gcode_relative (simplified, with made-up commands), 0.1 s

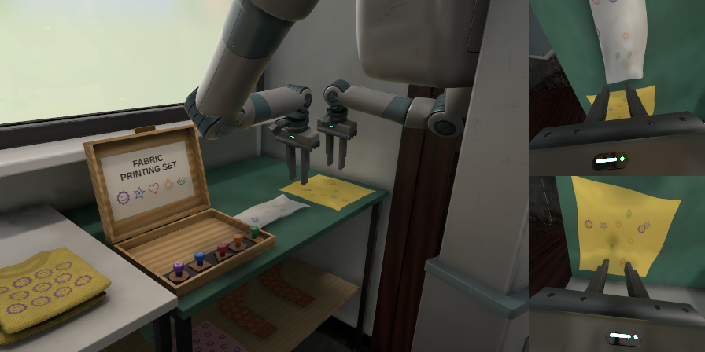R 638 -324 100, 13 -19 -97, 95 31 7, 36. L 569 -117 102, 13 -19 -97, 95 30 6, 36. Base. Camera -350 562 502, 81 -49 -33, -51 -86 3

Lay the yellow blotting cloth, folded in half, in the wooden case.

T1 G91 G1 X7.5 Y-15.0 Z-8.1 A-1.4 B0.3 C-0.2 S39.3
T2 G91 G1 X8.5 Y-15.1 Z-8.8 A-0.7 B0.4 C-0.7 S39.0
